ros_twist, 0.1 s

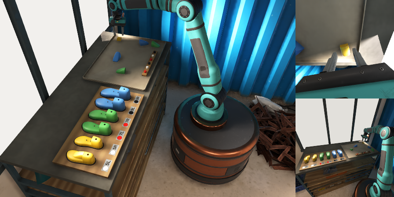R 825 -206 58, 0 0 -100, 96 29 0, 48. Camera 61 1299 1025, 24 -68 -70, -94 -34 1

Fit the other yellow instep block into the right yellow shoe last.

twist: {linear: {x: 0.003, y: 0.001, z: -0.032}, angular: {x: 0.00, y: 0.00, z: 0.00}}
gripper: {position: 0.048}
